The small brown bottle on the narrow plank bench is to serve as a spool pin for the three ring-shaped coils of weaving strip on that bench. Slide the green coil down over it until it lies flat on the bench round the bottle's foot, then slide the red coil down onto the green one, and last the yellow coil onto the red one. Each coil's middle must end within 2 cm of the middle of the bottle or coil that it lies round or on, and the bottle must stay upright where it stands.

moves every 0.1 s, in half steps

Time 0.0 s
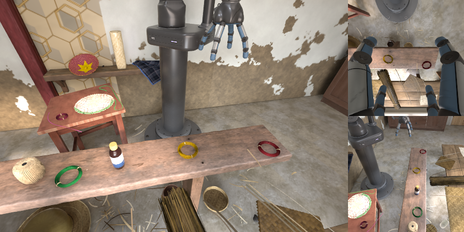C536 R541542410500600500584500446150t500414647i586500647m500586647r414500647e507418469

hold
R486506493t500504500i497500500m500497500r503500500
R462516480496502501500t500504501i494500502m500494502r506500502
R431528463493506502500t500502500i498500500m500498500r502500500
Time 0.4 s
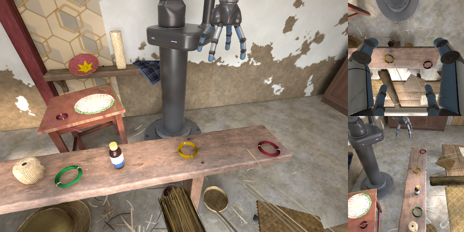C536 R538543408500600499584500446149t500418647i582500648m500582648r418500648e507418468

R405536451489508500500t500501500i499500500m500499500r501500500
R385542442487512502500t500504501i494500501m500494501r506500501
R373542438483514500500t500499500i501500500m500501500r499500500
R370542437480514502500t500503501i495500501m500495501r505500501
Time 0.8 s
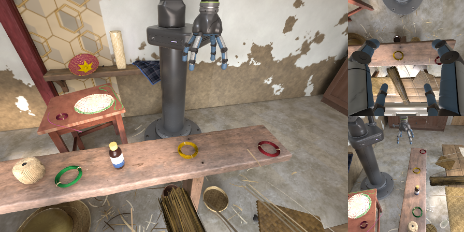C536 R521550399499600492580496440146t500419648i580500648m500580648r420500648e504419464

R367542438480516503500t500499499i503500499m500503499r497500499
R366540440478516503500t500503501i496500501m500496501r504500501
R366540442478518503500t500506501i491500502m500491502r509500502
R366538442475518504500t500499499i502500499m500502499r498500499
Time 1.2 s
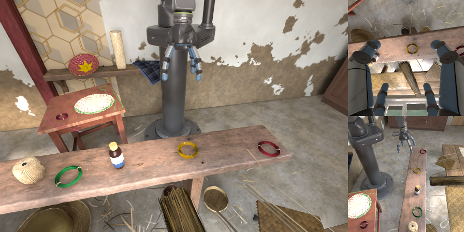C536 R500556389497598481575489434136t500423648i575500649m500575649r425500649e499422458

R366538442475520504500i504500498m500504498r496500498
R366538442473520503500
R366540442473520503500
R366542442473520503500
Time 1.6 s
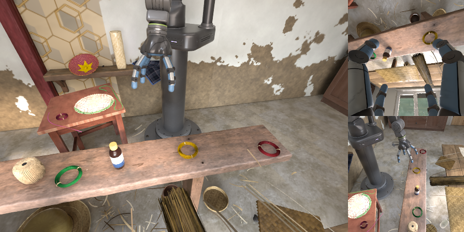C536 R479562379493594468568481429146t500419647i581500647m500581647r420500647e492426450

R366542440473520503500
R366542442473520503500
R368544440473520503500
R370548441473520503500
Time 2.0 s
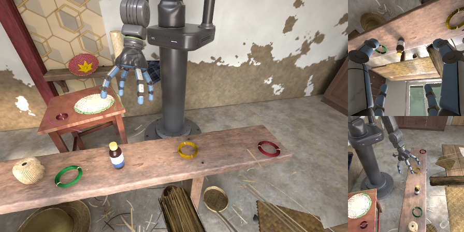C536 R457569369487589456560472425146t500419646i581500647m500581647r419500647e480433442

R371550439475520504500
R373554438476518502500
R376556437476518502500
R379562436478516503500
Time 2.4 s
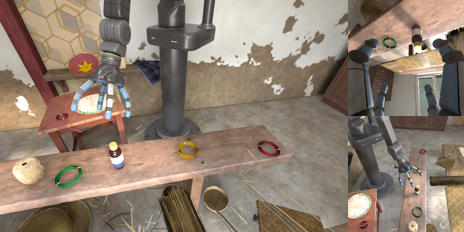C536 R437578359481582446553462424146t500419646i581500647m500581647r419500647e468445436

R381568434478516503500e419602471
R386574432480514502500
R391580431482514502500
R402588429485512501500
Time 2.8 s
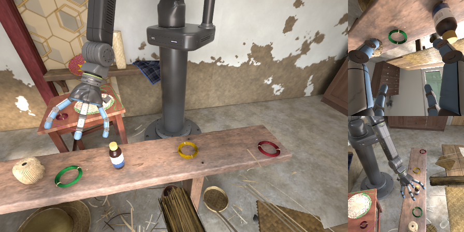C536 R419589347476576440547455424146t500419646i581500647m500581647r419500647e455462431

R411594428489510502500
R425596431491506501500
R442594437
R457582449
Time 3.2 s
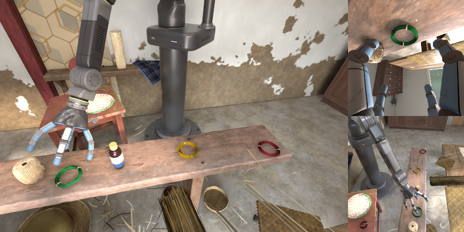C536 R407604336473573437545452425146t500419646i581500647m500581647r419500647e449484429

R472566460
R482546474
hold
R498512493
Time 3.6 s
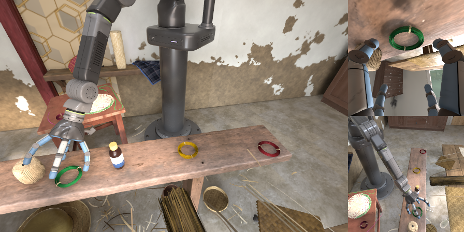C536 R404611332473573437545452425146t500419646i581500647m500581647r419500647e448498429

hold
hold
hold
R499500497t500501500
R495510485t500503500i499500500m500499500r501500500
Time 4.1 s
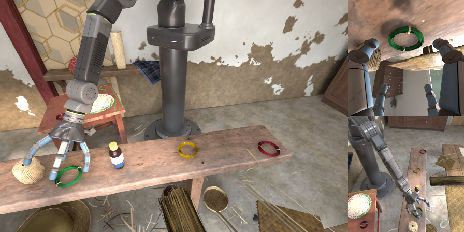C536 R404612332473573437545452425146t500419646i581500647m500581647r419500647e448499429

R490520475t500506501i493500502m500493502r507500502
R489530471t500502500i498500500m500498500r502500500
R490534473i498500500m500498500r502500500
R492532480t500503501i494500501m500494501r506500501
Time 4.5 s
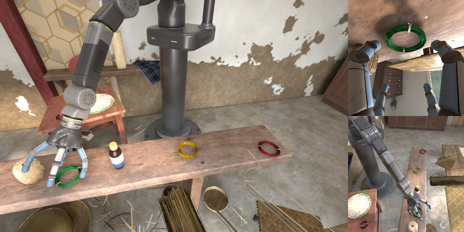C536 R403615328473573437545452425139t500423647i577500647m500577647r423500647e449509430

R494528487t500499500i501500500m500501500r499500500
Rt500503501i495500501m500495501r505500501
Rt500499500i502500499m500502499r498500499
Rt500503500i497500500m500497500r503500500
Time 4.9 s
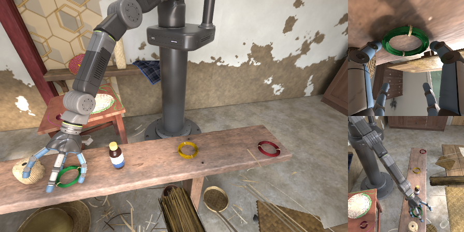C536 R402619326473573437545452425134t500424647i574500648m500574648r426500648e450517431

Rt500507501i492500501m500492501r508500501
Rt500499499i502500499m500502499r498500499
hold
hold
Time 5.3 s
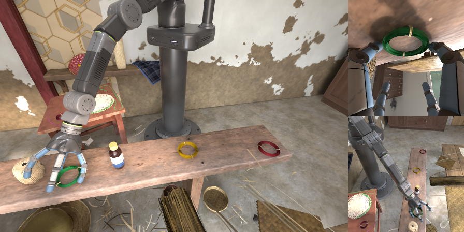C536 R402619326473573437545452425132t500425647i573500647m500573647r427500647e450517431

R500504500t500502499i499500499m500499499r501500499
R500506500t500509500i492500500m500492500r508500500
R500510500t500513500i488500500m500488500r512500500
R498508499t500511500i488500500m500488500r512500500
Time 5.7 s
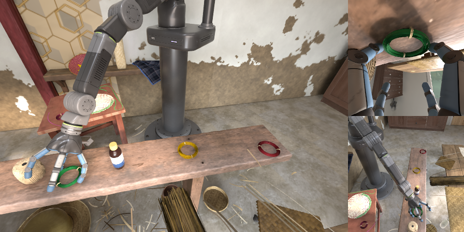C536 R402619326473573437545452425121t500432646i569500647m500568647r432500647e451518431

Rt500504500i501500500m500488500r512500500
Rt500494500i498498500m500499500r501500500
R500502500t500497501i492497501m500497501r503500501
Rt500502501i486498500m500493500r507500500
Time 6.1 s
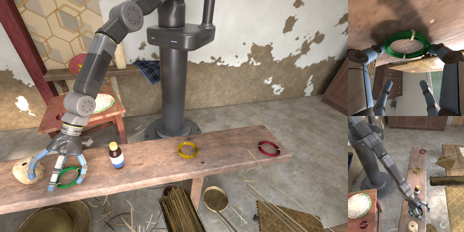C536 R402620326473573437545452425112t500433647i567501647m500561647r439500647e451519432

Rt500506501i485499501m500489500r511500500
Rt500506501i489497501
Rt500513499i483494499m500488498r512500498
Rt500514499i484492498m500490498r510500498
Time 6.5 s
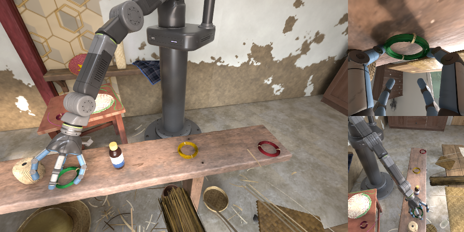C536 R402620326473573437545452424099t500435647i560505647m500549647r451500647e451519431

R503498499i484490499m500492499r508500499
R506478500
R512454502t500510500i487486499m500499500r501500500
R525426507500498500500t500508501i489488500m500503501r497500501
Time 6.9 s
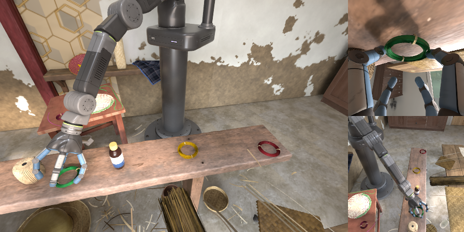C536 R403618326473573437545452425089t500437646i559507647m500542645r458500645e450515430

R537408515502496501500t500505501i493489500m500507501r493500501
R554394521501494503500t500504501i494490500m500508501r492500501
R567388526503494503500t500506500m500505500r495500500
R582392531503492503500t500512500i487489499m500497499r503500499
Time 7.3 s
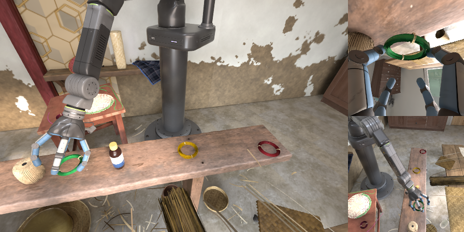C536 R410602329474573437547452426099t500434647i561505647m500549646r451500646e452490426

R594402535504492501500t500514500i485489499m500493499r507500499
R607422540504490501500t500512500i484489499
R617442542504490501500
R617468540i485488499
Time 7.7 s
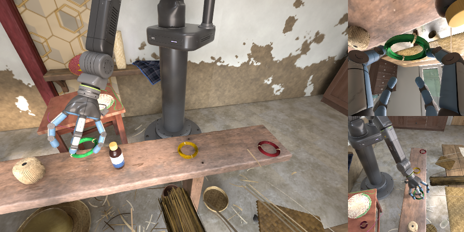C536 R426588334477574436551454428091t500436646i561505647m500543646r457500646e462469425

R608486536501494503500t499510500i486489499m500501500r499500500e575450493
R587500531t499509500i488490499m500503500r497500500
R568506524t499508501i489490500m500504501r496500501
R543508515
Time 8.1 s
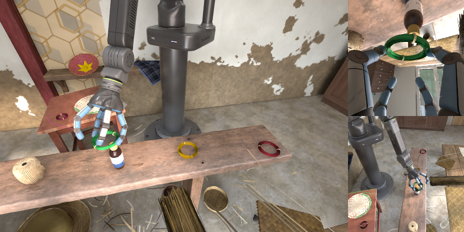C536 R441587340477574436554455429093t500436646i561505646m500545646r455500646e473462424

Rt499510500i487489499m500499500r501500500
Rt499511500i485489499m500497499r503500499
Ri484489499m500496499r504500499
R502500501t499511500
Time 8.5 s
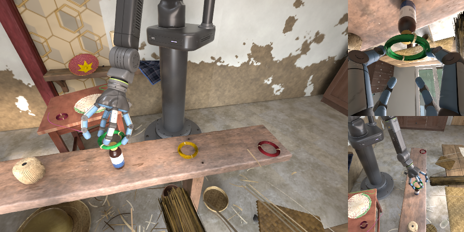C536 R444588341477574436554455429091t500436646i561505646m500543645r457500645e475462423

Ri485488499m500499500r501500500
Rt499509501i487490500m500502501r498500501
R498512499503500497500t499508501i489490500m500504501r496500501
R496526501504500495500t499507501i489491500m500504501r496500501
R496548501t499508500i488490500m500502500r498500500
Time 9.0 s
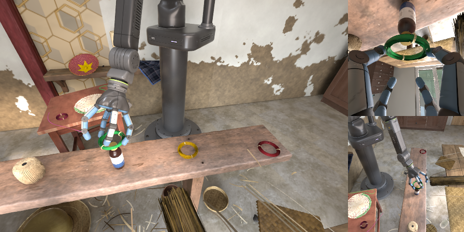C536 R444589341478575437553455428094t500436647i561505646m500545646r455500646e474463423

R497566501t499511500i485489499m500497499r503500499
R500582500i484489499
R500592500
R500596500t499511500i485488499
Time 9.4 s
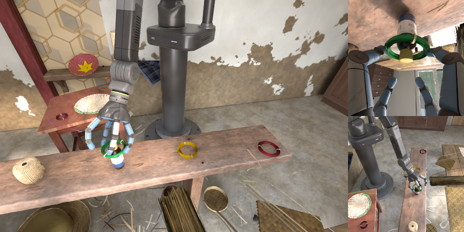C536 R444601341479575438553455428091t500436646i561505646m500543645r457500645e472473420

R500594500t499510500i486489499
R500584500i487489499m500501500r499500500
R501572503t499509501i488490500m500502501r498500501
R501558503t499508501m500503501r497500501
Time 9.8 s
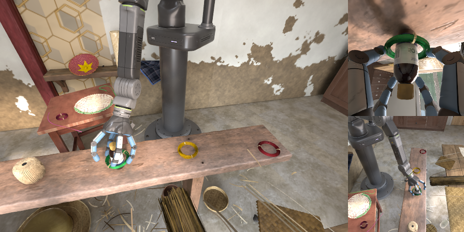C536 R444615341479575438553455428091t500436646i561505646m500543646r457500646e472485418

R500544500t499508500
R500528500t499510500i486489500m500499500r501500500
R500516500t499511500i485489499m500497499r503500499
Rt499511500
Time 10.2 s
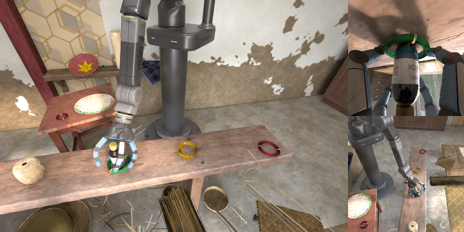C536 R444620341479575437553455428092t500436646i561505646m500544646r456500646e472491418

Rt499511500
Rt499510500i486489499m500501500r499500500
Rt499508501i488490500m500503501r497500501
Rt499507500i490493500
Rt500503500i496497500m500501500r499500500
R500498500t500501500i501500500m500498499r502500499
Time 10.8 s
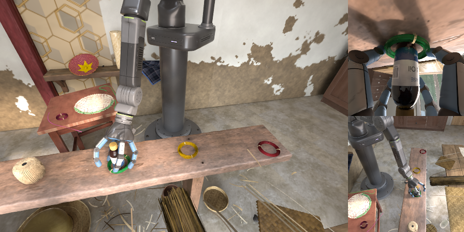C536 R444621341479575437553455428093t500436646i561505646m500545646r455500646e472491418

R500496500t500499500m500499499r501500499
R500494500t500498500i502499500m500501500r499500500
R500494500t500498500i502499500m500503500r497500500
R500490500t500496500i504498500m500506500r494500500
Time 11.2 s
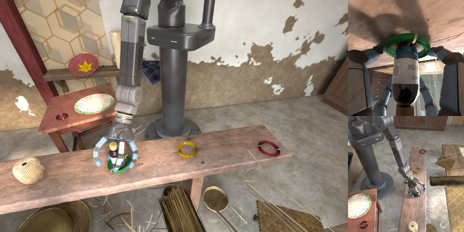C536 R444620341479575437553455428095t500434646i564506646m500544646r456500646e472490418

R506474508t500491500i510496500m500517501r483500501
R511452517t500488500i514496500m500526501r474500501
R539436529t500487500i516497500m500528501r472500501
R568430541t500489500i513498500m500522500r478500500
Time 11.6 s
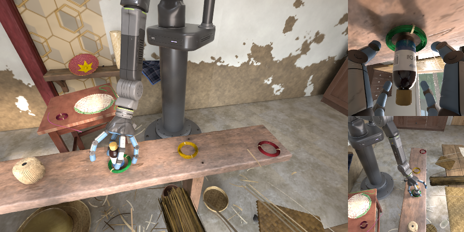C536 R445615342479575437553455428125t500423646i575502647m500564647r436500647e473484418

R600436546t500495500i507499500
R617446546t500500501i501499500
R629458544500498500500t500503500i497499500
R635466539500494500500t500503500i496499500
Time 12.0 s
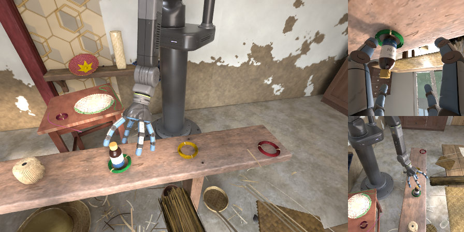C536 R463605350479575437553455428148t500417647i584500647m500581647r419500647e486471418

R637472538502486501500
R638476534502480501500i499500500e569464514
R641480533503474499500
R642484531501470498500
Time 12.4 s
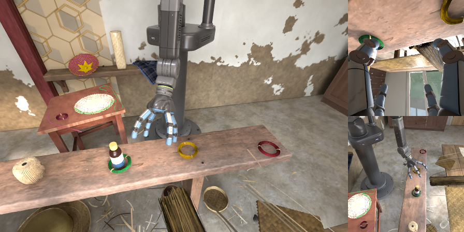C536 R485600356485575436559455433146t500419647i581500647m500581647r419500647e498465420

R642488529501466498500
R641490527500464500500
R642492525500462500500
R642494525503460499500
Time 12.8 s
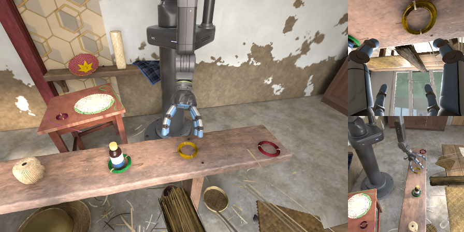C536 R508599360498576435571455445146t500419647i581500647m500581647r419500647e506462422

R643494523501458498500
R643496523501458498500
R643500523501458498500
R643502521503458499500
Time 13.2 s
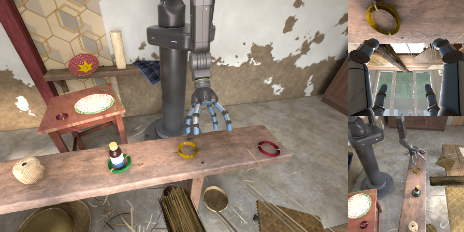C536 R531598364513576436581455463146t500419647i581500647m500581647r419500647e513461424

R644504519503458499500
R645506517500458500500
R643510515500460500500
R643512515501464498500
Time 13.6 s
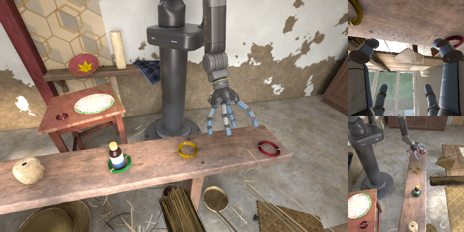C536 R554599367527576441587455482146t500419647i581500647m500581647r419500647e520464426

R642516512501466498500
R643518510501470498500
R643526509500472500500
R638530505500478500500
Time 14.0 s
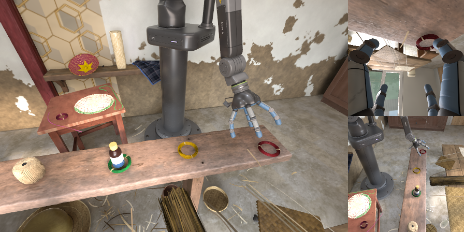C536 R577602369537577447589455497146t500419647i581500647m500581647r419500647e529469427

R625536500500484500500
R608540494
R582542491
R559540489
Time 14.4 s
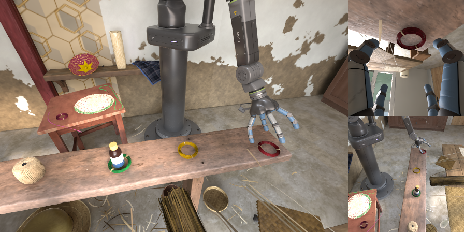C536 R595608368541577450589455503146t500419647i581500647m500581647r419500647e538479430

R535530491
hold
hold
hold
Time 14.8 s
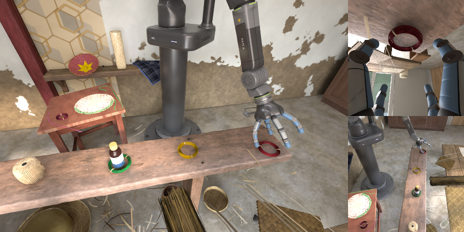C536 R599612367541577450589455503146t500419647i581500647m500581647r419500647e541485432

hold
R508510488t500501500i498500500m500499500r501500500
R516522478t500502500
R520532473t500505501i492500502m500493502r507500502
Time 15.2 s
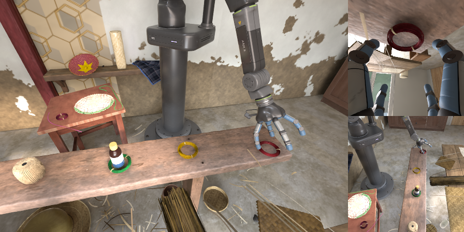C536 R601614365541577450589455503143t500421647i579500647m500580647r420500647e542487432

R517536476t500501500i498500500m500499500r501500500
R513532481i498500500m500499500r501500500
R509528486t500503501i494500501m500495501r505500501
R507518492t500501499i501500499m500501499r499500499
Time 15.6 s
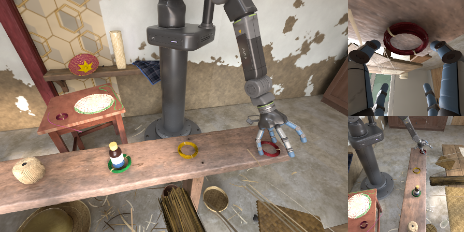C536 R603619362541577450589455503137t500423647i574500648m500576648r424500648e542495432

R503510497t500503501i496500501m500496501r504500501
Rt500500499i503500499m500502499r498500499
Rt500502500i497500500m500498500r502500500
Rt500506501i492500501m500493501r507500501
Rt500499500i502500499m500501499r499500499
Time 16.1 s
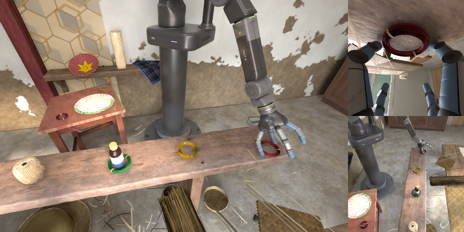C536 R603619362541577450589455503132t500426647i572500647m500574648r426500648e542496432

Rt500501499i500500499m500501499r499500499
R500504500t500505499i496500499m500497499r503500499
R500506500t500511499i489500499m500490499r510500499
R500508500t500511500i488500500m500489500r511500500
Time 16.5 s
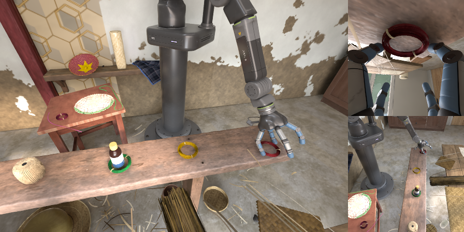C536 R603620362541577450589455503122t500432647i568500647m500570647r430500647e542497432

R500506500t500502500i501500500m500489500r511500500
R500504500t500495500i498498500m500495500r505500500
Rt500499501i492497501m500497500r503500500
Rt500504501i486498500m500493500r507500500
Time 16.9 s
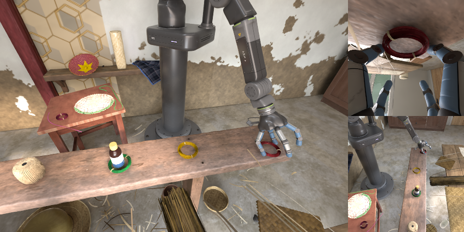C536 R603620362541576450589455503112t500432647i566502646m500561647r439500647e542497432

Rt500508501i484498500m500490500r510500500
hold
Rt500513500i483494499m500488499r512500499
Ri485492499
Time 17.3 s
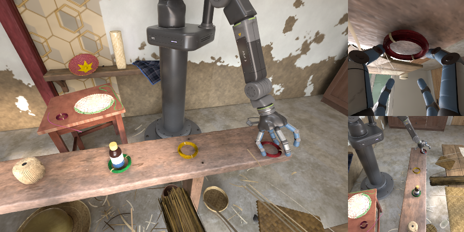C536 R603621362540577450589455503100t500434647i559506646m500550647r450500647e543497432

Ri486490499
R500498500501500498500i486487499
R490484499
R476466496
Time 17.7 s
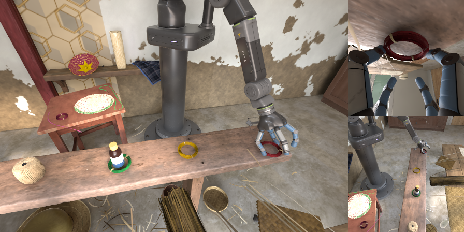C536 R603620362541577450589455503093t500436647i558507646m500544646r456500646e542497432

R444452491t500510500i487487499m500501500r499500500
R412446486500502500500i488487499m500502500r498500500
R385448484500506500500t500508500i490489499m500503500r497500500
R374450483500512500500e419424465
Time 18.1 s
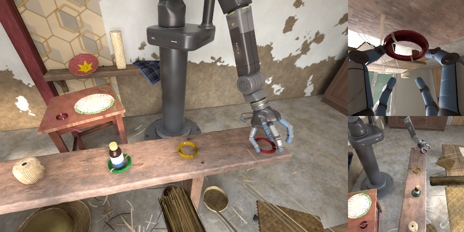C536 R592612360540576450589454502094t500436647i558505646m500546646r454500646e534486427

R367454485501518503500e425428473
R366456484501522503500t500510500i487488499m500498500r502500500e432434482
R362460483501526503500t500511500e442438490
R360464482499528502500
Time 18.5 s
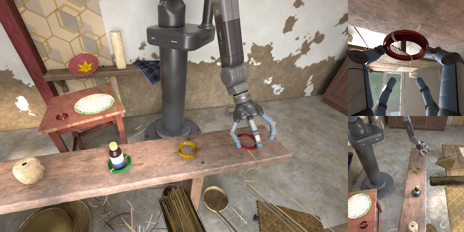C536 R570605357534577446589455492094t500436646i559505646m500546646r454500646e523475423

R361466480499530502500
R361468480499532502500t499510500
R361468480499534502500t499509500i489489500m500501500r499500500
R360470482501536504500m500502500r498500500
